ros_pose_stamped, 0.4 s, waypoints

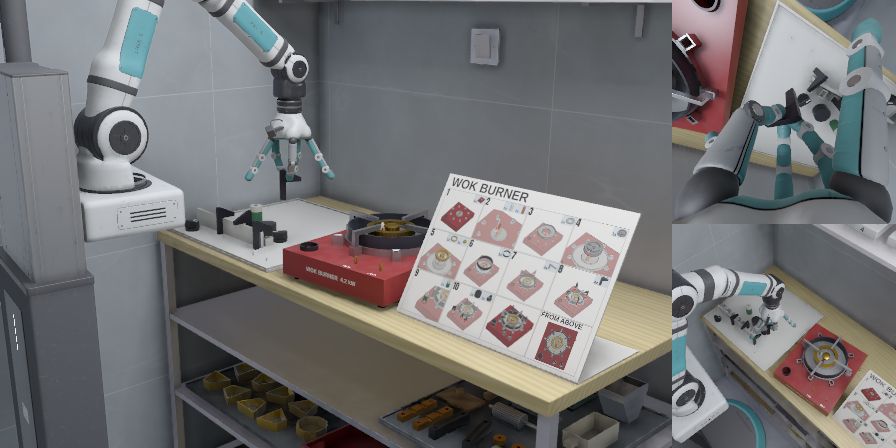R 504 70 204, -2 2 -100, 33 94 1, 5, tips 0 -10 146, 100 -33 140, 6 8 147, -6 9 146, -96 -32 143. Base. Camera -443 -1584 626, 53 80 -28, 84 -55 -1
pose: {position: {x: 0.5044, y: 0.0700, z: 0.2040}, orientation: {x: -0.169, y: -0.985, z: -0.009, w: 0.013}}
gripper: {position: 0.0047}
thumb: {thumb_x: 0.0000, thumb_y: -0.0103, thumb_z: 0.1462}
index: {index_x: 0.1000, index_y: -0.0328, index_z: 0.1399}
middle: {middle_x: 0.0059, middle_y: 0.0084, middle_z: 0.1467}
ring: {ring_x: -0.0063, ring_y: 0.0085, ring_z: 0.1464}
little: {little_x: -0.0959, little_y: -0.0317, little_z: 0.1425}
base: {forward: 0.0000, left: 0.0000, turn_left: 0.000}

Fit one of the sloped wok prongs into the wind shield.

pose: {position: {x: 0.5416, y: -0.0939, z: 0.1895}, orientation: {x: -0.273, y: -0.962, z: -0.005, w: 0.021}}
gripper: {position: 0.0000}
thumb: {thumb_x: 0.0000, thumb_y: 0.0086, thumb_z: 0.1340}
index: {index_x: 0.1009, index_y: -0.0325, index_z: 0.1391}
middle: {middle_x: -0.0043, middle_y: -0.0063, middle_z: 0.1359}
ring: {ring_x: 0.0034, ring_y: -0.0051, ring_z: 0.1360}
little: {little_x: -0.1001, little_y: -0.0331, little_z: 0.1394}
base: {forward: -0.0001, left: 0.0000, turn_left: 0.000}
